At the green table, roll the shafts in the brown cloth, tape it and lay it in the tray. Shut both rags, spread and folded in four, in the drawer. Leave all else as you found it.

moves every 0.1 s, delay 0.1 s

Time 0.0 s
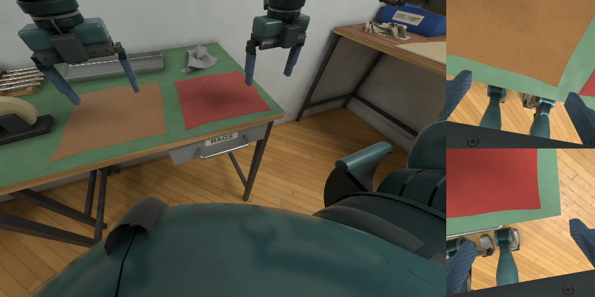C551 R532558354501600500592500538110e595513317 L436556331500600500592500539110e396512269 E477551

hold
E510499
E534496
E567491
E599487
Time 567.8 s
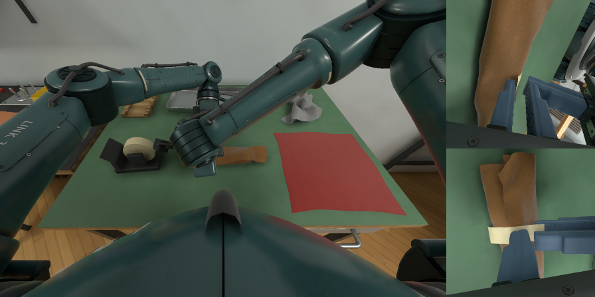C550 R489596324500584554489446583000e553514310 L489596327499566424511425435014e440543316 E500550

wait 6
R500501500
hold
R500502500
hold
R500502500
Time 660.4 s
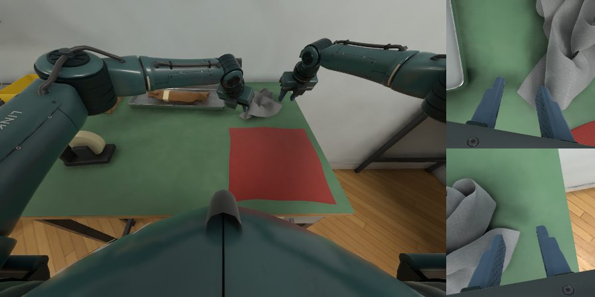C550 R566596396498591541600500504037e594535305 L517598381524585547589500454037e442537316 E500550

R500503501 L500503502
R499507502 L501506503
R499509503 L501508504
R499510504 L502510504
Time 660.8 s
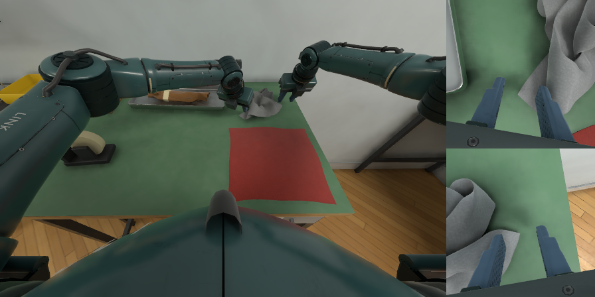C550 R566599397498591541600500504037e593537306 L517600383524585547589500454037e443538316 E500550

R499510504 L502510504
R499508503 L501507503
R500504501 L500504502
R500501500
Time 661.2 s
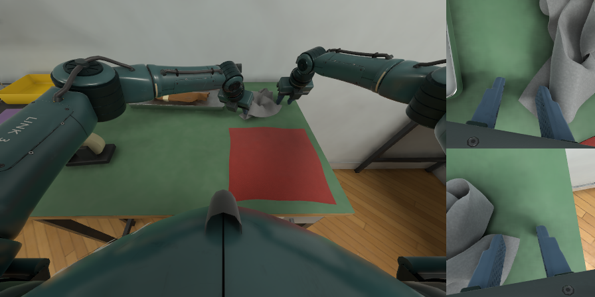C550 R566602398498591541600500505037e591539307 L518603384524585547589500454037e444541316 E500550

R500501500
hold
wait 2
R500501500 L500501500
R500502500 L500503501
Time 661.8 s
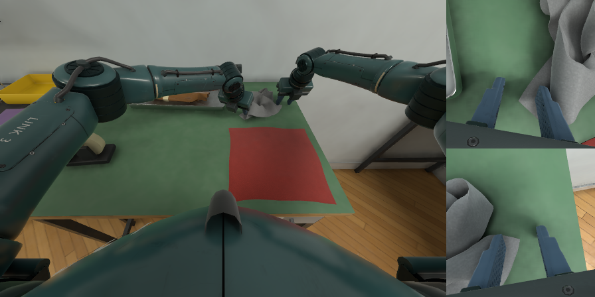C550 R566602398498591541600500504037e591539307 L518603384524585547589500454037e444541316 E500550

R500503500 L500504501
R500504500 L501503500
R500504500 L500503500
R500503499 L500503500
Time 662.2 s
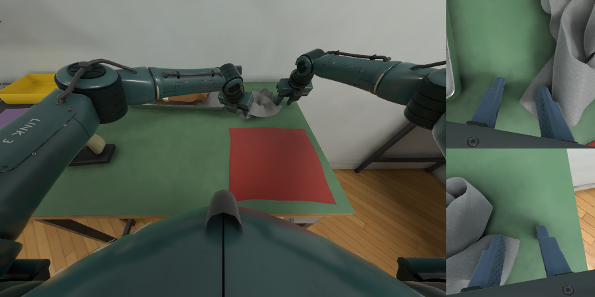C550 R566604399498591541600500504037e591539307 L518604384524585547589500454037e445542316 E500550

R500504499 L500504501
hold
R501505500 L500505500500501500500
hold
